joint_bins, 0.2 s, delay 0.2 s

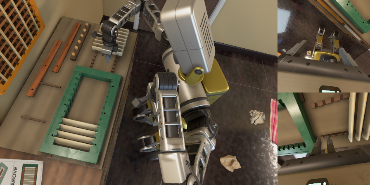R joints 84 80 -80 128 -87 89 -109, 338 -293 105, 4 9 -100, -39 -92 -10, 18. L joints 127 37 -77 130 -44 96 -81, 217 103 285, 0 0 -100, 0 -100 0, 110. Torso joints 363. Base. Camera 403 340 950, -20 -42 -89, -97 20 12

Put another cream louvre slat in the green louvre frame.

126 143 130 128 123 136 113 41 128 128 128 128 128 128 128 255 128 128 128 128
